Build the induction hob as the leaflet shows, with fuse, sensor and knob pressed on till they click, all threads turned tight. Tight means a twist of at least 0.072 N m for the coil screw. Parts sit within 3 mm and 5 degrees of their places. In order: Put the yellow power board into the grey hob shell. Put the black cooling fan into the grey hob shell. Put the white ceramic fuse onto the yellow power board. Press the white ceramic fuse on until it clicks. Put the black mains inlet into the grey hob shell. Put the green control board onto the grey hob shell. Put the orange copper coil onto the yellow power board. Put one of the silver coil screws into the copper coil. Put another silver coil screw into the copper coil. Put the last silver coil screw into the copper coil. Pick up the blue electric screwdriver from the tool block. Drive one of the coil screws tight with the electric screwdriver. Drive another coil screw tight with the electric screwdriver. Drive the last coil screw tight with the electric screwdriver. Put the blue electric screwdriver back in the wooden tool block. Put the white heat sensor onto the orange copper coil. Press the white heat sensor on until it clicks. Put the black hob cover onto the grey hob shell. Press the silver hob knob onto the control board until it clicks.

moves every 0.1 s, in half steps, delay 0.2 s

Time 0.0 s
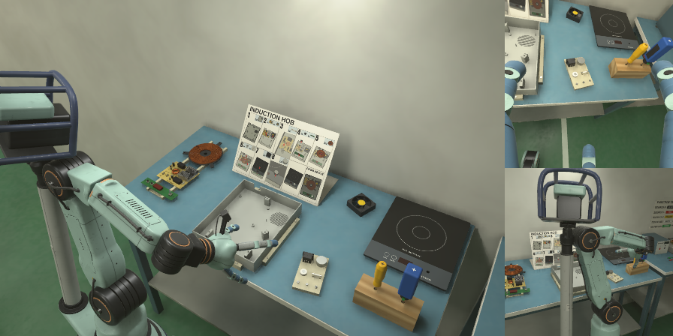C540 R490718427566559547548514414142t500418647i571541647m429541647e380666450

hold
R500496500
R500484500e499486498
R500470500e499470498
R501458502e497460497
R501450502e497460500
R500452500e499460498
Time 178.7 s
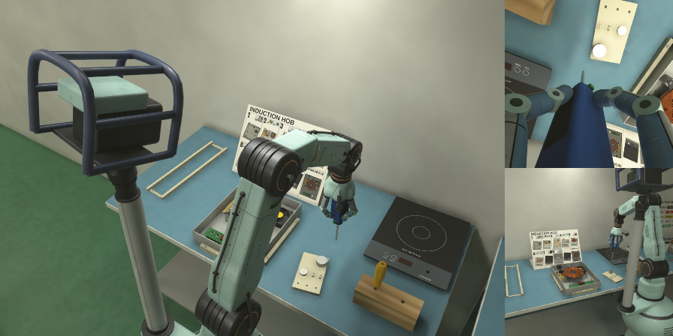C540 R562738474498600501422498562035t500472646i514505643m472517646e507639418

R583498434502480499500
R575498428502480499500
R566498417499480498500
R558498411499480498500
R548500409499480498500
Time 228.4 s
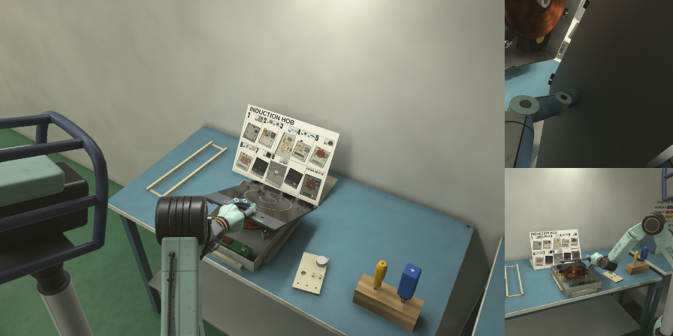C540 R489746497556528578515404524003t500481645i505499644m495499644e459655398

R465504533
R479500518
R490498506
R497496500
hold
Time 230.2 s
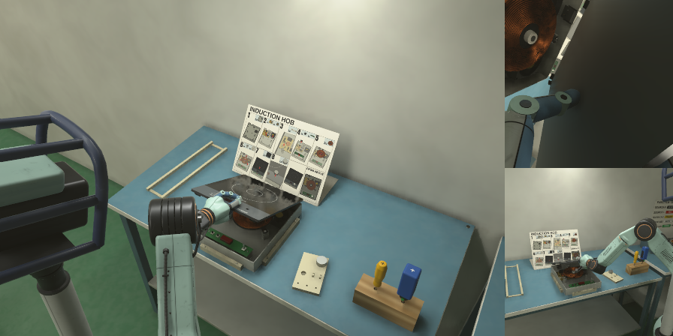C540 R479749508556527579515404523003t500481645i505499644m495499644e452663405

R499508498
R499510496500500500500t500523487i472487476m527487476
R497506497t500508497i489495494m510495494
Rt500499500i501500500m499500500
Rt500497500i502501500m498501500
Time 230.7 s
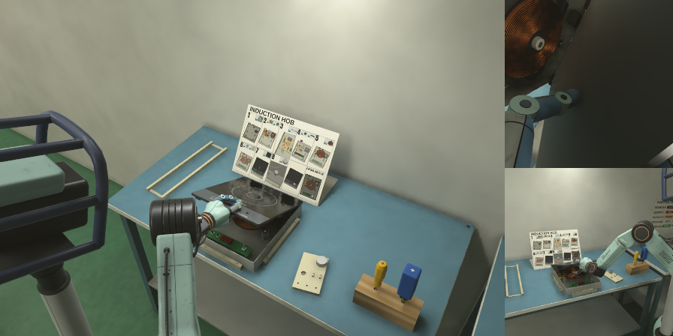C540 R479753508555528578515404523003t500481645i505499645m495499644e452666407

Rt500497499i504503499m496503499
Rt500496500i512510501m488510501
Rt500497499i512510501m488510501
R501500502t500499499i509508502m491508502
R500498500t500502499
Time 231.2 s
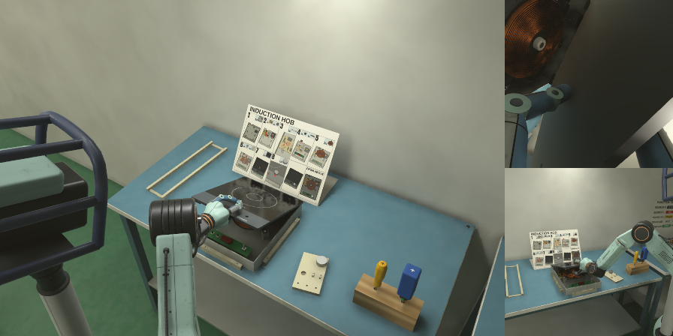C540 R478753507556526579514404522024t500468647i513505645m487505645e451666407

R495490491496500501500t500505499i502502501m498502501
R490480482493500504500t500507499
R485476473t500510498i501501500m499501500
R481478469t500511498
R478480469t500511498
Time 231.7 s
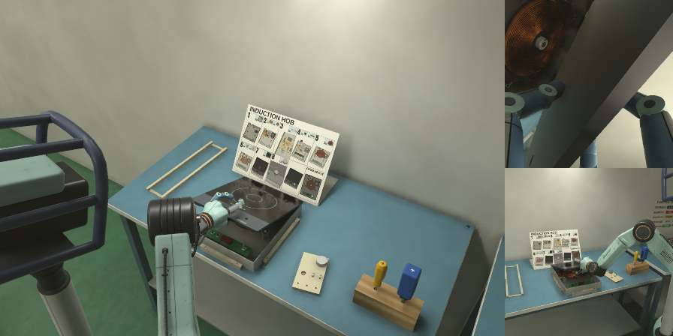C540 R477752506555529578515404525039t500462647i520510647m481510646e451663405

R478480469t500511498
R478480469t500511497
R481480472t500510497
R489488481
Rt500508498
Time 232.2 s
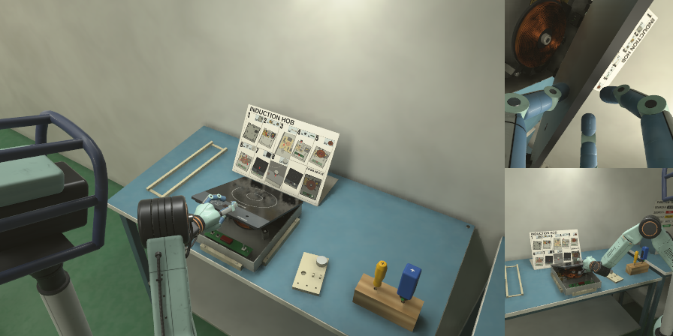C540 R471746497555530578516405525036t500468647i520511647m480511646e448656399

hold
hold
hold
Rt500505498
hold
hold
Rt500504499
hold
hold
Rt500504499
hold
hold
hold
hold
hold
Rt500504498
hold
Rt500504499
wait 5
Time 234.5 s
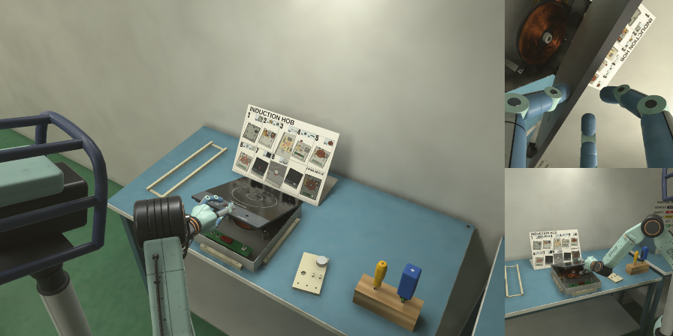C540 R470745495555530578516405526035t500469646i520511647m480511646e448655397

hold
hold
Rt500506498
hold
hold
hold
hold
hold
Rt500505499
hold
hold
Rt500506499
hold
hold
hold
hold
Rt500505499
hold
hold
Rt500504498
hold
hold
hold
Rt500505499
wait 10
Rt500506498
hold
hold
Rt500506499
hold
hold
Rt500505499
hold
hold
R496498493
R490502485502500499500
R487514482498500501500t500505498
R487532482495500504500
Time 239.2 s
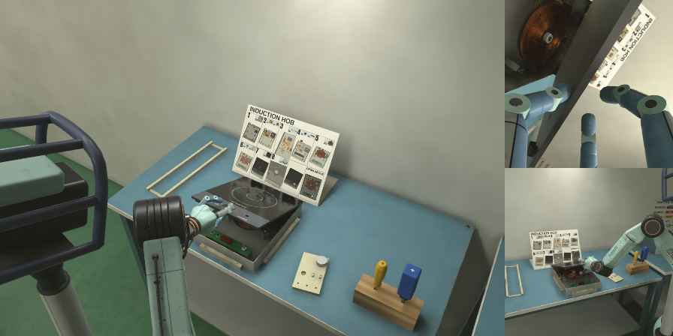C540 R469745494555530578516404525035t500469647i520511647m480511646e447655397

R490546482490500506500
R491552484488500508500
R491554487488500508500
R491556487487500509500
R494550490487500509500
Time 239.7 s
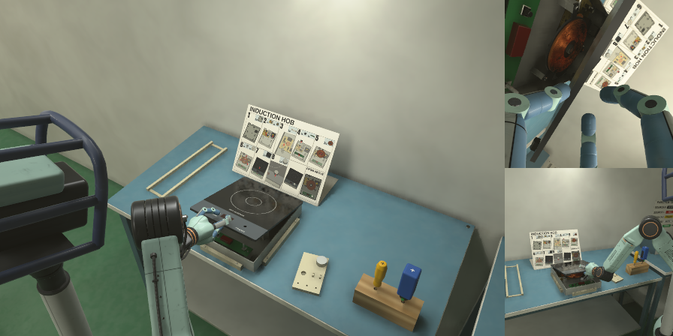C540 R466758489553539575521408533036t500468647i520511647m480511646e445658400

R496546493488500508500t500507498
R498544494491500508500
R498540494491500508500
R497530497491500505500
R499520498493500504500t500507497
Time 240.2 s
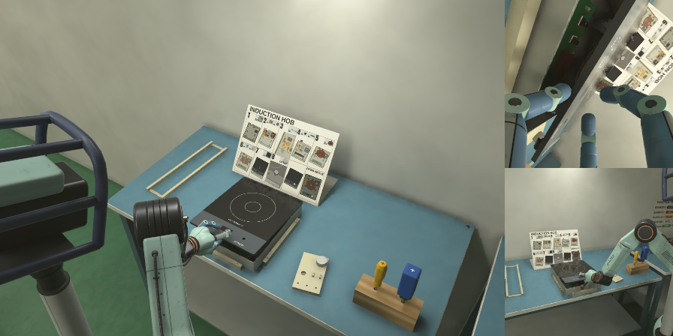C540 R465770487551549571527413541036t500469647i520511647m480511646e445662403

R500516500495500504500
R501516502495500504500
R500518500493500504500t500500501
R500516500493500504500t500500502
R500514500t500497503
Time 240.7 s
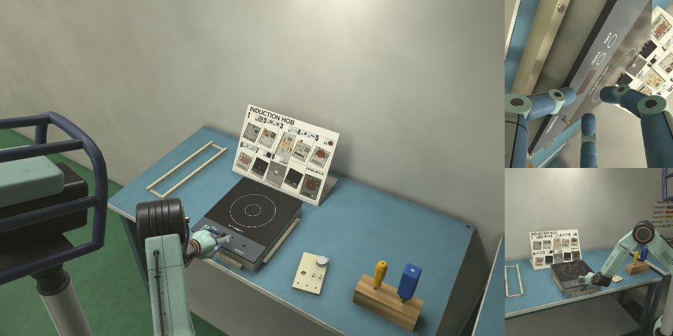C540 R464776487549555568530416546031t500476644i520511647m480511646e445664405

R501516502497500503500t500494504
R501518502t500491505
R503520503t500487506
Rt500484507
Rt500480508
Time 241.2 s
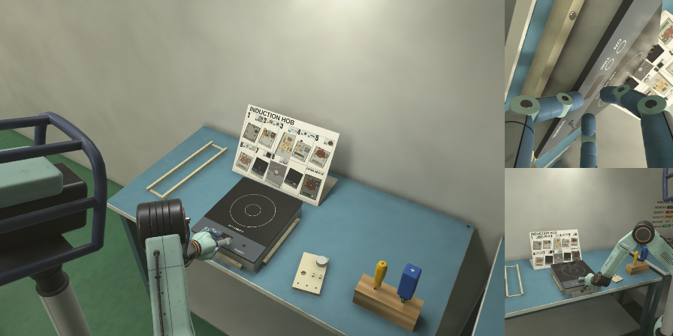C540 R464779486547558566532419548024t500487642i520511647m480511646e445665406

Rt500476508
Rt500474508
R503514503t500465507i505503500m495503500
R495512491t500456506i509506500m491506500
R486506478496500501500t500452505
R483478475491498505500t500472502
